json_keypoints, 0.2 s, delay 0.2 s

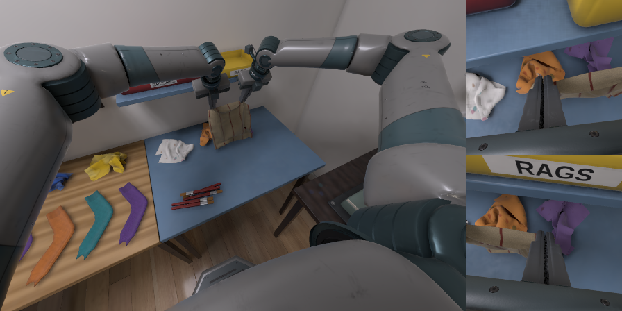R 747 -340 260, 50 8 -86, 5 -100 -6, 2. L 748 -188 262, 50 -9 -86, -5 -100 8, 2. Base. Head -23 49. Camera 129 -33 651, 60 -25 -76, -38 -92 0
{"right": {"points": [687.1, -349.2, 363.8, 746.6, -328.6, 261.0, 747.7, -350.6, 259.6]}, "left": {"points": [688.4, -176.9, 365.5, 747.3, -198.6, 262.6, 748.3, -176.8, 261.0]}, "base": [0.0, 0.0, 0.000], "head": [-0.395, 0.858]}

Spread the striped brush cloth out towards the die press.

{"right": {"points": [672.5, -349.5, 334.0, 732.2, -330.0, 231.2, 733.2, -349.9, 230.0]}, "left": {"points": [673.3, -176.7, 334.7, 732.7, -197.6, 232.0, 733.6, -177.7, 230.4]}, "base": [0.2, 0.0, 0.000]}
